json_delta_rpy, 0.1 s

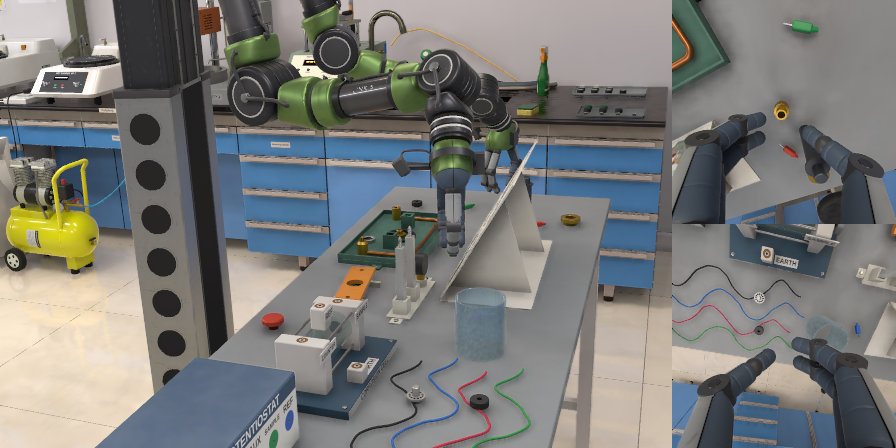R 489 -462 231, 0 0 -100, -9 100 0, 18, tips 0 -18 146, 12 17 147, -12 17 147. L 570 325 91, -1 0 -100, 66 75 0, 40, tips 0 29 146, 12 -28 146, -12 -28 146. Base. Camera 541 -1614 651, -18 93 -32, 98 17 -5

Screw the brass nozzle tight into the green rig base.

{"left": {"position": {"x": -0.4, "y": 0.0, "z": -3.2}, "grip": 0.32}}
